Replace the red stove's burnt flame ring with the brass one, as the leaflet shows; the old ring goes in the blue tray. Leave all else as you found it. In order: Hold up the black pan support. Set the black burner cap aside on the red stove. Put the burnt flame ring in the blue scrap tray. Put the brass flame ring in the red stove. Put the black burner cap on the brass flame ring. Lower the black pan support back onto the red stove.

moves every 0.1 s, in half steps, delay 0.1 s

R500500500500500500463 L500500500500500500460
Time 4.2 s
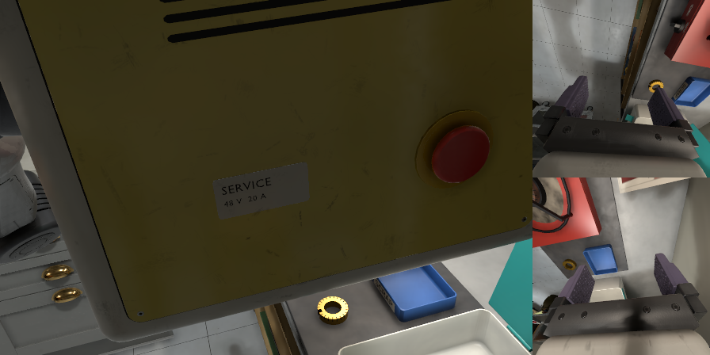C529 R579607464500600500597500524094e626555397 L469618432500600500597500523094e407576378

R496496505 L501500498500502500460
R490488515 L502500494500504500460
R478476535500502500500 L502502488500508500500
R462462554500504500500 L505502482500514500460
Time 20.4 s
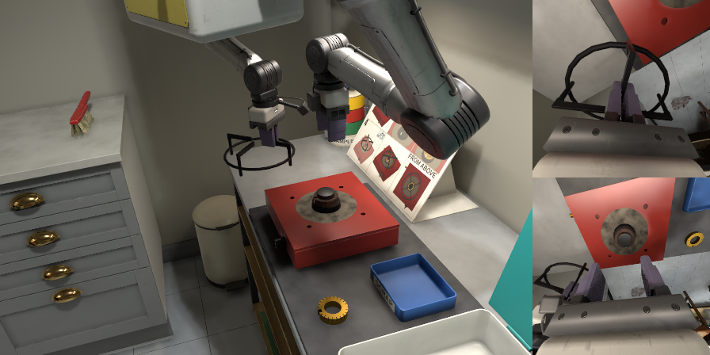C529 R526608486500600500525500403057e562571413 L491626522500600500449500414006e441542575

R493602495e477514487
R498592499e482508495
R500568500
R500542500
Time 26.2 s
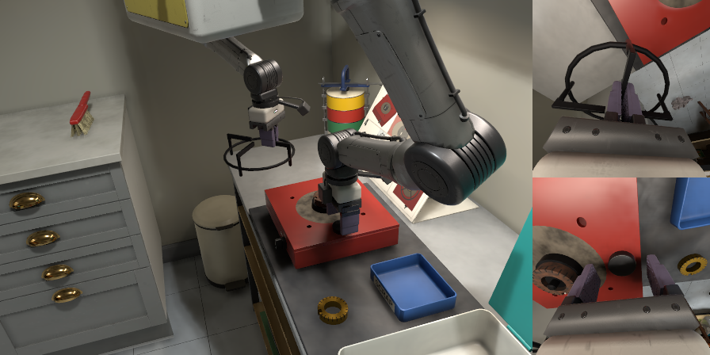C529 R529647460500600500524500403073e558574388 L491626522500600500449500414006e441542575

R481464572e495506564
R474488597e479514588
R472498601e471514592
R480510580e472508575
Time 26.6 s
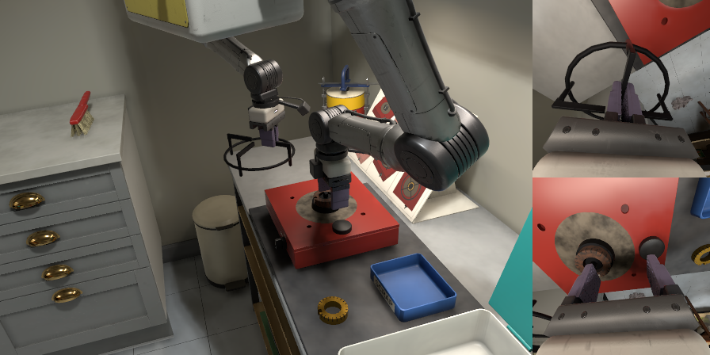C529 R525640475500600500524500403073e557575399 L491626522500600500449500414006e441542575

R489530547e475506548
R495540519
R498538506
R499524502
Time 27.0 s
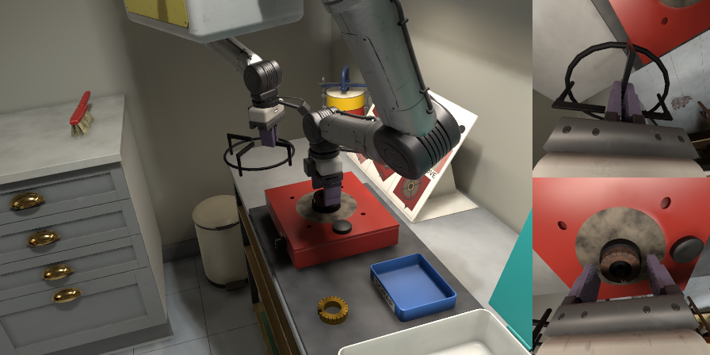C529 R523646484500600500524500403073e552576411 L491626522500600500449500414006e441542575

hold
hold
hold
R500500500501500498460
R500500500501500498460
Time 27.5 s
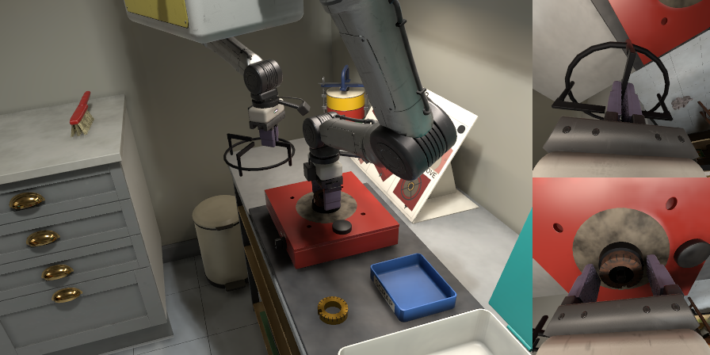C529 R523648484500600500524500403073e551577412 L491626522500600500449500414006e441542575

R500500500500500500460
R502500501500500500460
R502500501500500500460
R502502501500500500490
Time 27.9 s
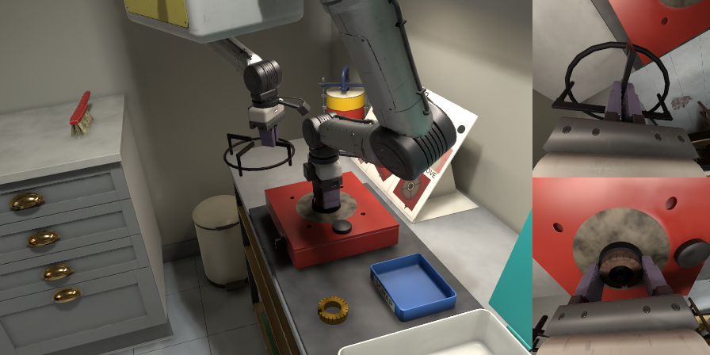C529 R523648484500600500524500403060e551577411 L491626522500600500449500414006e441542575

R500494500500500500490
R500484500500500500490
R499468502
R501454503
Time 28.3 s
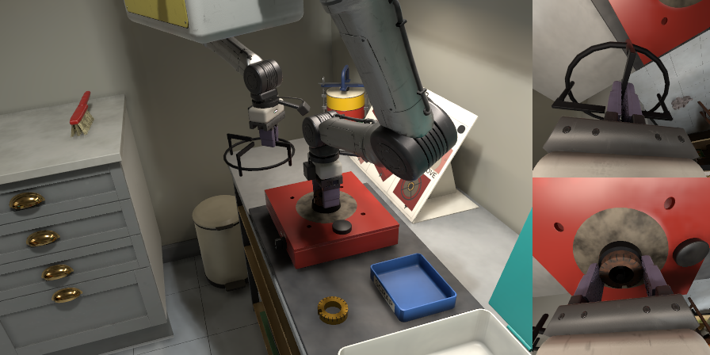C529 R523647484500600500524500403060e551577411 L491626522500600500449500414006e441542575

R509450486
R526458461e538486457
R541476432e545482434
R551492417e544480418
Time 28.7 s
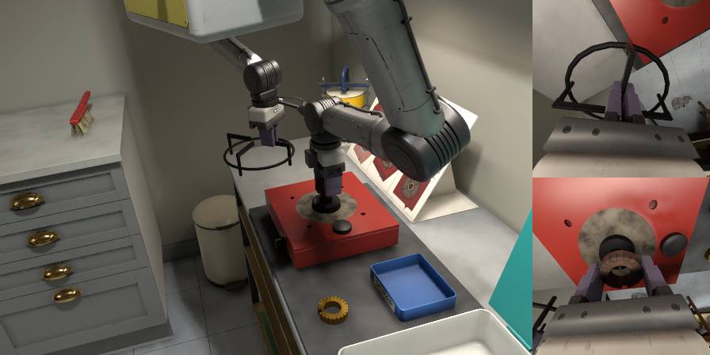C529 R525638481500600500524500403060e556575406 L491626522500600500449500414006e441542575

R555500412e540476411
R556502410e539470410
R558502409e534466410
R556504408e532462411
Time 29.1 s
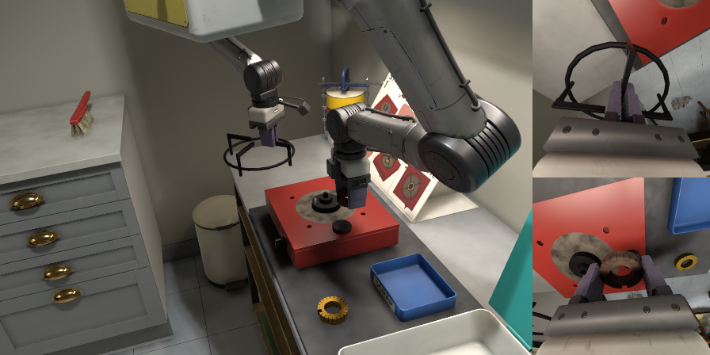C529 R536637462500600500524500403060e564570388 L491626522500600500449500414006e441542575

R556504408e528458414
R556506410e522456419
R555518412e518458425
R551532417e511462438
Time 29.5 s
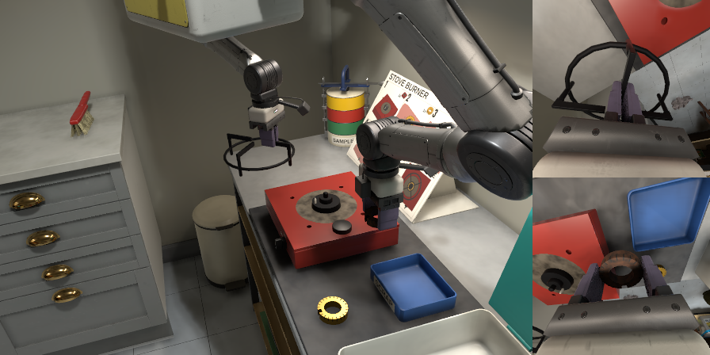C529 R548638443500600500524500403060e570561370 L491626522500600500449500414006e441542575

R546546425e503472452
R539556438e496486471
R528554455e495496485
R517538472
